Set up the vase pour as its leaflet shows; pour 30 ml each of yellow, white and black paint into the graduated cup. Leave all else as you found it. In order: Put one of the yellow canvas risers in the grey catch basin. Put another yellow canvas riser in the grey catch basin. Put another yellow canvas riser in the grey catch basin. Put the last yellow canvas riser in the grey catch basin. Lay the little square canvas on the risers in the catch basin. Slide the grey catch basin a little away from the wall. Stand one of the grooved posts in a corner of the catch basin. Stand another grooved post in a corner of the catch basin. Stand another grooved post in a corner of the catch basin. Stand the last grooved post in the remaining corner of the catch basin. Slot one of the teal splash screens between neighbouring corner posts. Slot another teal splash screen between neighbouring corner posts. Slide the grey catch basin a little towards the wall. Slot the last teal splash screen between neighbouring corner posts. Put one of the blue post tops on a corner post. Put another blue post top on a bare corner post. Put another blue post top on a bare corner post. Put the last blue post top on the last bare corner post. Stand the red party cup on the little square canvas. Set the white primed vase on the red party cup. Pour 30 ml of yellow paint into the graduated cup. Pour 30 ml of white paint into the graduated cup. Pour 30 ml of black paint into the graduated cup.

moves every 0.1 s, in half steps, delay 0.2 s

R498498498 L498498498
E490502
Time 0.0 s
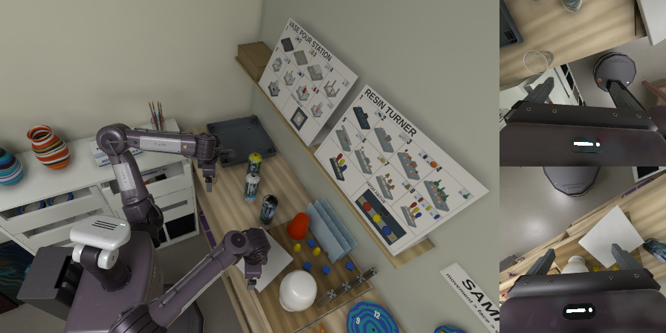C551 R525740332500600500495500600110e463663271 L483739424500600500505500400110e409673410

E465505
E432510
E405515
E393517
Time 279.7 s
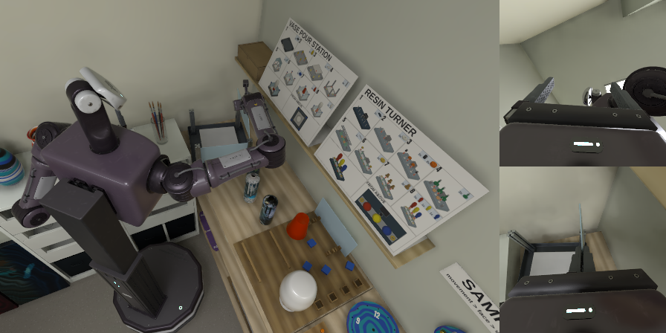C551 R514722530489564576596488524002e535667403 L384685447500400500438500422110e331736374

R500504492507498501500
R500504492
R500506494503500500500
R498506496
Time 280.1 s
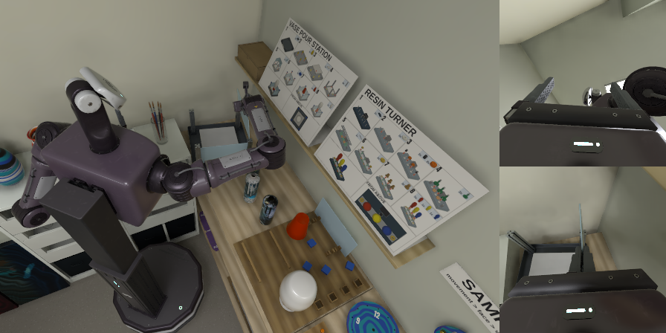C551 R514724530488562578596487524003e536669402 L384685447500400500438500422110e331736374

R497504497
hold
hold
R504506498499500504500
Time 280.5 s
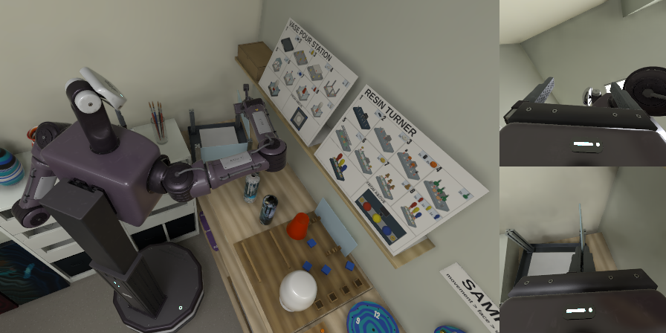C551 R514725529488561578596487524002e537670401 L384685447500400500438500422110e331736374

R508516500498500509500
R507526501499500510500
R506532503498500509500
R504540498497500506500
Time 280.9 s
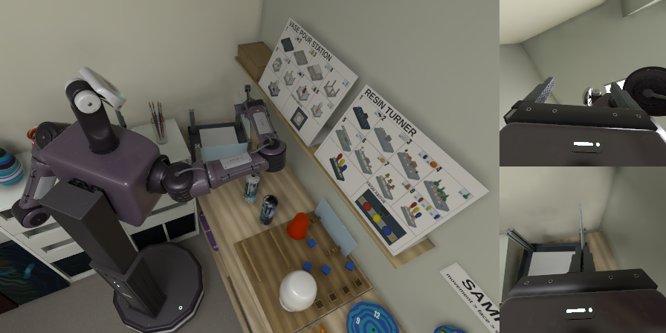C551 R515728529486562577597491525002e537671402 L384685447500400500438500422110e331736374

R501546499500500503500
R501552499500500503500
R501556499500500503500
R501558499500500503500
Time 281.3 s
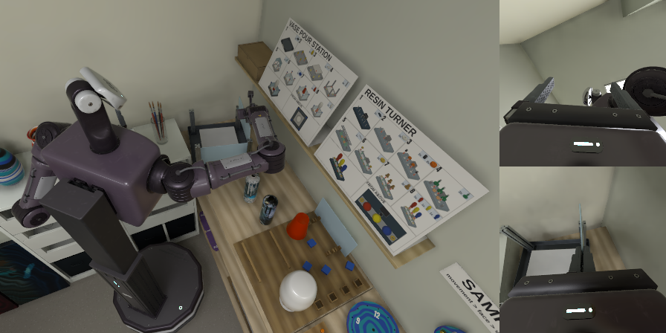C551 R517737530483562577597496525003e536675403 L384685447500400500438500422110e331736374

R501558499
R500554497
R500548497501500501500e492516517
R499534499e492512517
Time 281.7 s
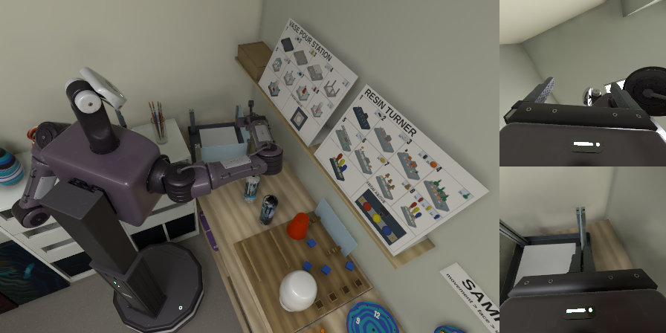C551 R518750530481562576597499525003e536681405 L384685447500400500438500422110e331736374

R499520499500500500500e495512509
R497508497
hold
hold
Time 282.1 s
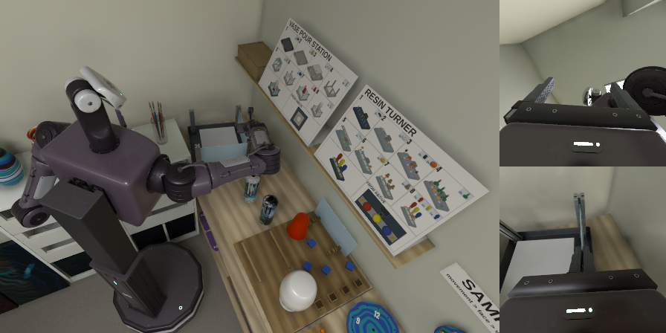C551 R518759530481561577597499525003e534684407 L384685447500400500438500422110e331735374

hold
R499498499500500500513
hold
hold
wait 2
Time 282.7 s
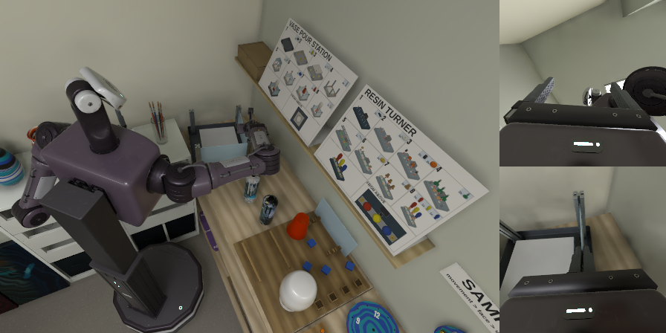C551 R518759530481562576597499524003e534684408 L384685447500400500438500422110e331736374

hold
hold
hold
R497476497
R488456495497500500500
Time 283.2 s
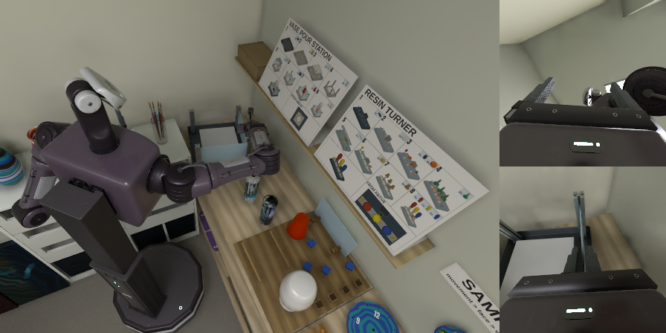C551 R518759530481562577597499525016e534684408 L384685447500400500438500422110e331736374

R454470488484498499503
R417498479472498499500
R394520475466498496500
R386534471463496496500
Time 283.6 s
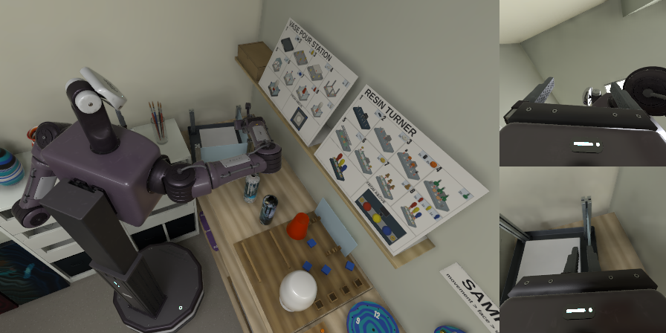C551 R511754528480567571597501525016e535680407 L384685447500400500438500422110e331736374

R384540468462496498500
R385538467462498498500e439486577
R386538465463498496500e429490579
R386536465461498495500e419504578
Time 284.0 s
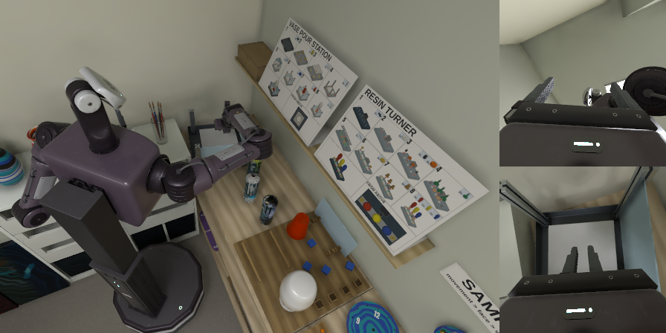C551 R486762522480585549596507526019e527677420 L384685447500400500438500422110e331736374

R386536465460498497500e408514576
R389536468463498496500e399516571
R405534471469498496500e403518558
R426534474476498497500e416518540
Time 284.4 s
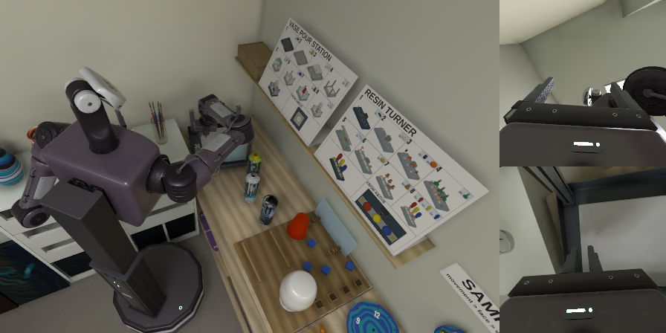C551 R462770515483596522596512525019e510677436 L384685447500400500438500422110e331736374

R458532484487498499500e446518524
R485528492494500500500e471518509
R501518496e488518505
Re497508497
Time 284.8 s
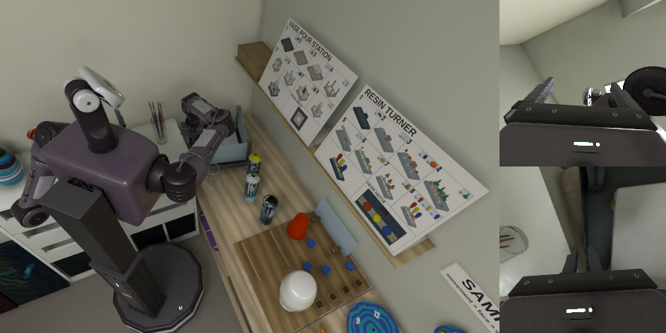C551 R448778511484599507596514524019e493681445 L383685447500400500438500422110e331735374

hold
hold
R500500497
hold
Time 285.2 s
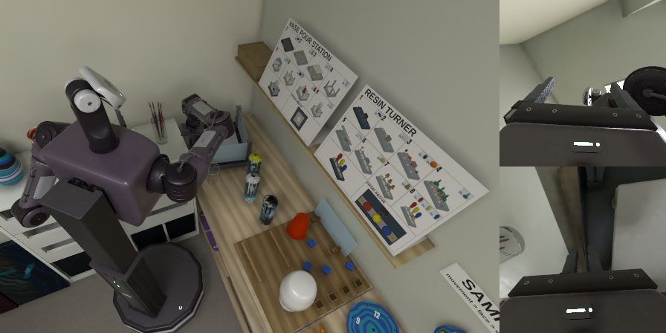C551 R448779511484599506596514524019e492683446 L384685447500400500438500422110e331735374

hold
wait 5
R504498496
hold
hold
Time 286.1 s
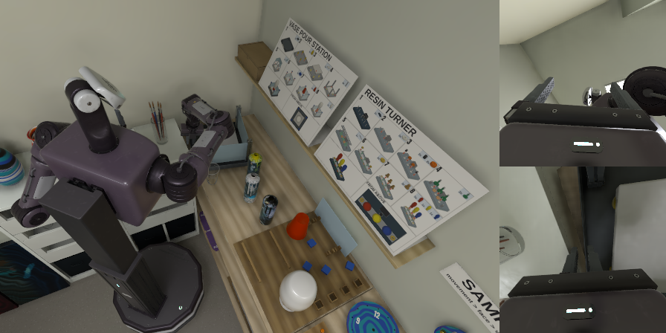C551 R448780511484599506596514524019e492683446 L384685447500400500438500422110e331735374

hold
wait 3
R501514499
R501528499
R500534497503498500500
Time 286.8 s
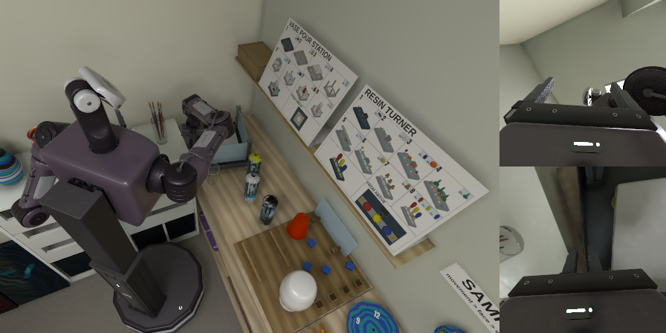C551 R448780511484599506596514524019e492683445 L384685447500400500438500422110e331735374

R499532499
R501528499
R501520499
R500510497
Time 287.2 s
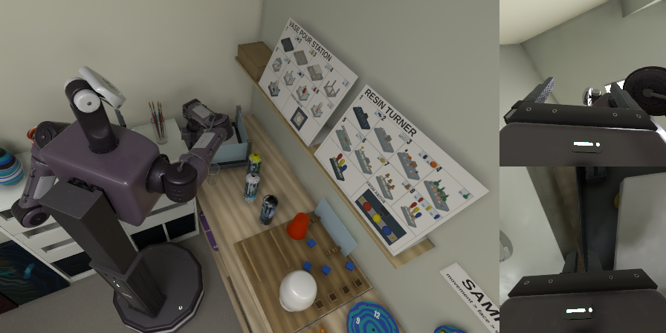C551 R448787511484598507596514525019e491687446 L384685447500400500438500422110e331735374

hold
hold
R500498497500500500481
hold
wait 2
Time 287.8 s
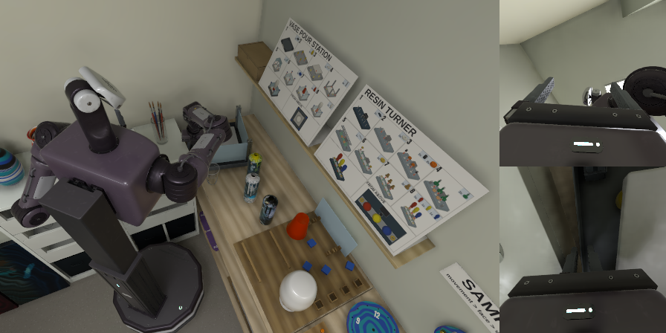C551 R448790511484598507596514525019e490689446 L384685447500400500438500422110e331735374

hold
hold
hold
hold
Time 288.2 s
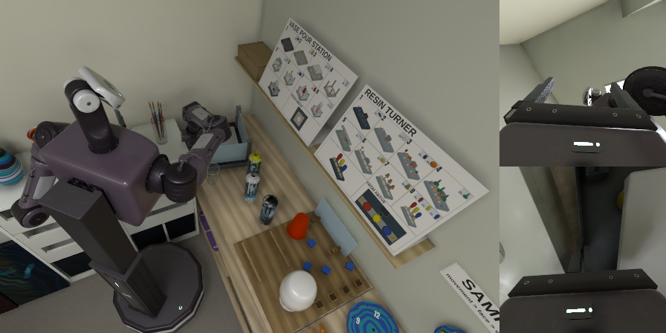C551 R448790511485599507596513525005e489689446 L383685447500400500438500422110e331735374

R513498498
R523500499500498503500
R531500498500496503500
R540500498500496500500
R538500499500496500500
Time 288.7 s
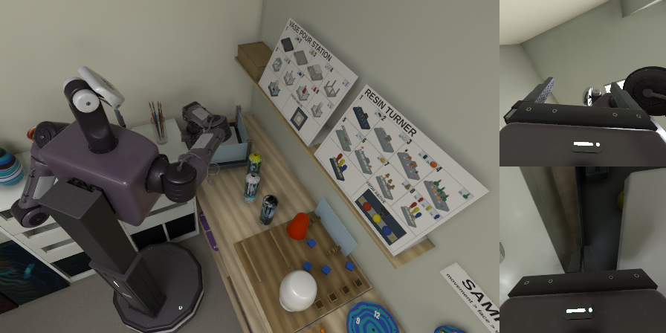C551 R448790511484598507596514525005e490689446 L383685447500400500438500422110e331736374

R537500501500496500500
R534500501500496500500
R535500499500496500500
R535500499500494500500
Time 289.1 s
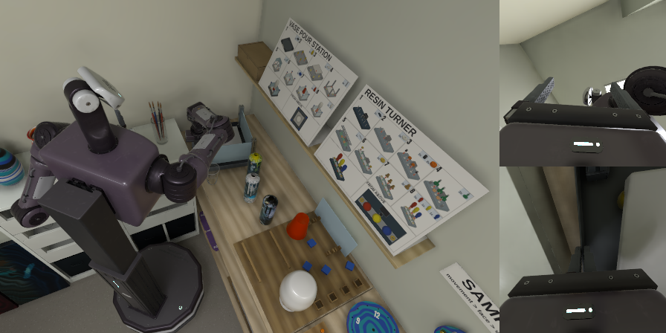C551 R453790511484598506595514528005e493688445 L384685447500400500438500422110e330736374

R535500499
R535500499500496500500
R535500499500496500500
R534500501500494500500
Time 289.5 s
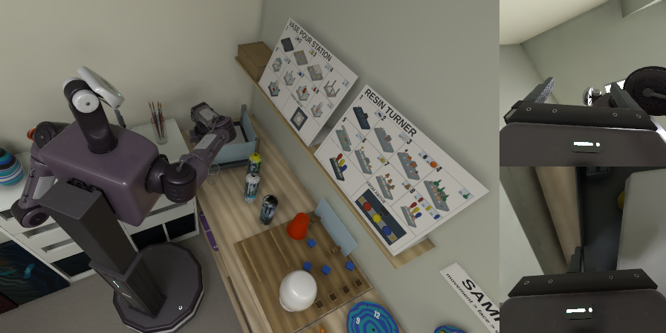C551 R458790511484598506594514530005e495688444 L383685447500400500438500422110e331736374

R534500501
R535500499500494500500
R535500499
R534500501500494500500
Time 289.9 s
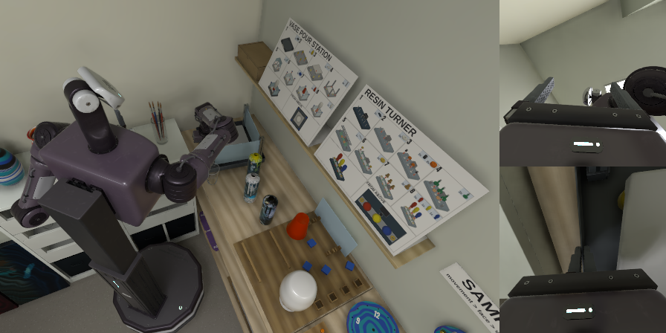C551 R463790511483598506593514533005e496687444 L383685447500400500438500422110e331736374

R535500499
R535500499500496500500
R535500499500494500500
R535500499
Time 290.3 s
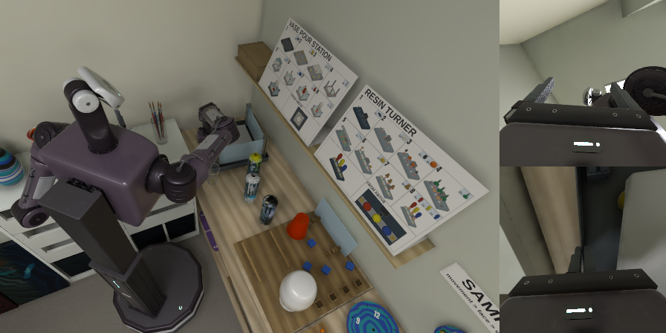C551 R468790511483598505592514536005e498687443 L383685447500400500438500422110e331736374

R533500500500496500500
R524500500
hold
hold
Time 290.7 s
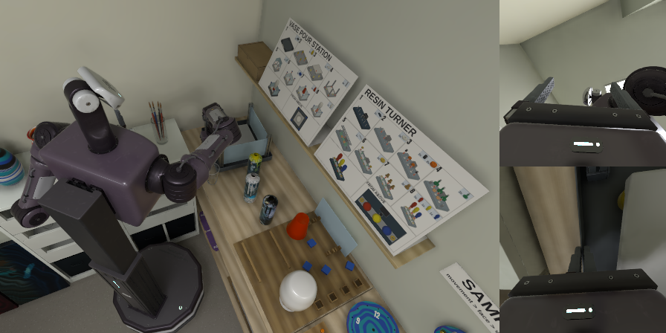C551 R473790511483598505591514538005e499687442 L383685447500400500438500422110e331736374

hold
R501498499500500500500
hold
hold
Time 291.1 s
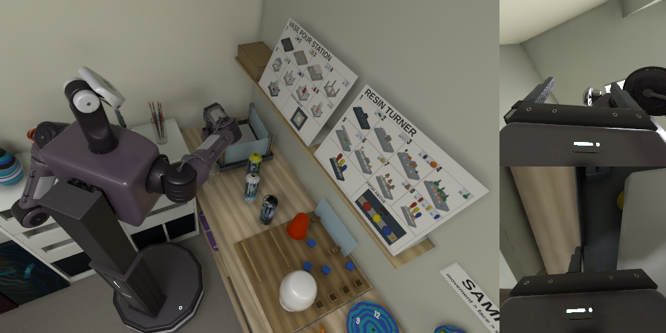C551 R474790512483599505591513538005e499687442 L384685447500400500438500422110e331736374

hold
R500498497500500500500
hold
hold
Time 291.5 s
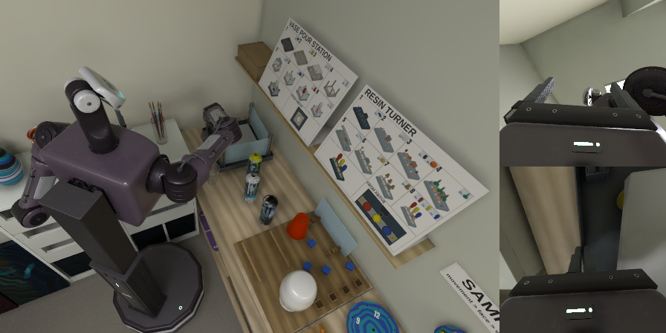C551 R474790512484599505592513538004e499686442 L384685447500400500438500422110e331736374

hold
R500498497500500500500
hold
hold
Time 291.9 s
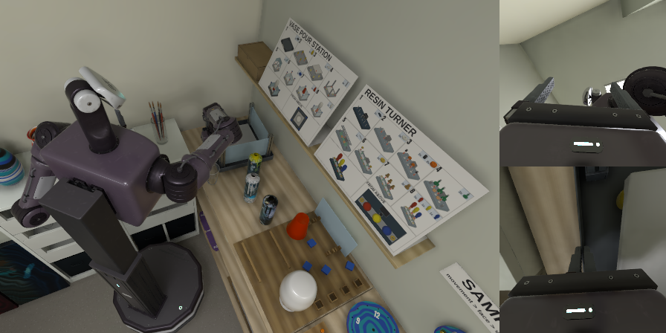C551 R474790512486599505592511538004e499686442 L384685447500400500438500422110e331735374

hold
hold
R500498497500500503514
hold
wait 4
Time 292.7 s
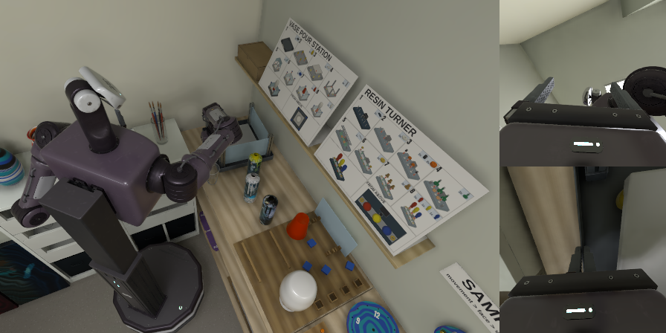C551 R474790512486599506592510538004e499686442 L384685447500400500438500422110e331735374

hold
hold
R503476497499496504500
R508450497497496506518
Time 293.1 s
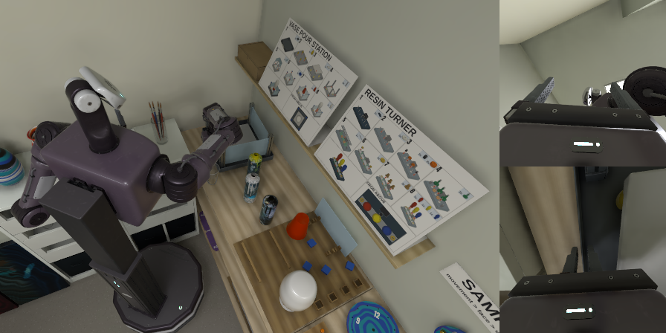C551 R474790512485599506592511538018e500686442 L384685447500400500438500422110e331735374

R522428490505494507500
R533416481512488511500
R545408468518484516500
R548404455521482519500
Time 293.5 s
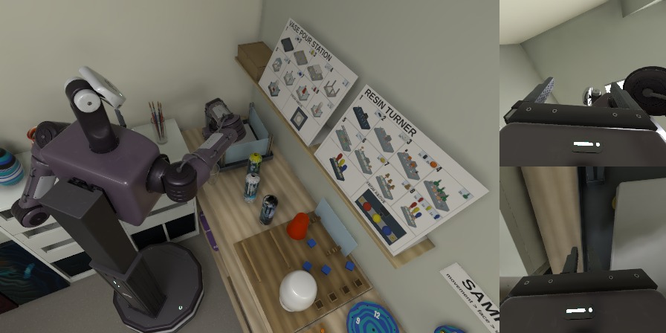C551 R476780511482598506590514541019e505680440 L384685447500400500438500422110e330735374

R544398448524480519500
R535398443524480516500
R526398438525482514500
R525402433525482514500
